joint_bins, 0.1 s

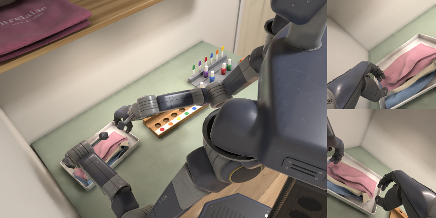R joints -9 39 -46 74 -12 -78 66, 567 51 126, 16 4 -99, 97 -18 15, 21, tips 15 29 124, 24 65 125, 6 65 125, -10 40 66, -21 39 60. L joints 43 48 -67 65 42 -51 5, 630 245 73, 1 -4 -100, -98 18 -2, 21, tips 15 -28 124, 23 -65 125, 6 -65 125, -10 -40 66, -21 -39 59. Torso joints 617. Base. Camera 25 518 895, 41 -58 -70, -86 -51 -8

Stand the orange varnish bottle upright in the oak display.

128 128 128 128 128 128 128 58 128 128 128 128 128 128 128 128 128 128 128 128 128 128 128 133 125 127 137 126 126 129 57 128 128 128 128 128 128 128 128 128 128 128 128 128 128 128 128 128 128 128
